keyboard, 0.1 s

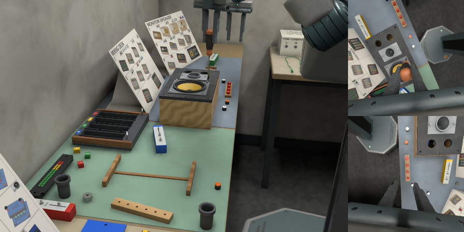R 281 419 1748, 0 100 0, -94 0 35, 46. L 143 363 1488, 0 100 0, 88 0 -47, 29. Base. Camera 1451, 0 42 91, 100 -1 0

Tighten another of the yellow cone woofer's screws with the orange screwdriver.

L> x29
